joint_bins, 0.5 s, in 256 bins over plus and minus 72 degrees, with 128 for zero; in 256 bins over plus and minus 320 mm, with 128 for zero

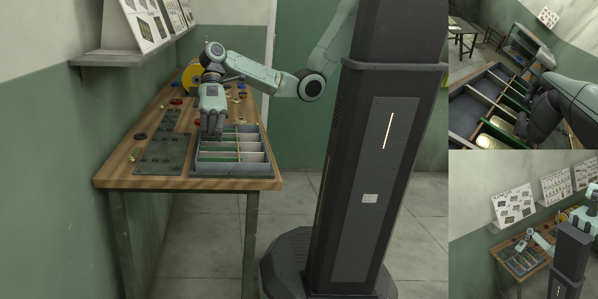R joints -100 22 91 41 -101 -68, -152 488 49, -7 0 -100, -100 -1 7, 13, tips 22 34 129, 23 79 131, 8 52 89, -14 48 79. Torso joints 672. Base. Camera -985 474 407, 90 -1 -43, 0 -100 2

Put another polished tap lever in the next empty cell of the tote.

131 128 129 126 128 129 32 128 128 128 128 128 128 128 128 128 128 128 128 128 128 128 128
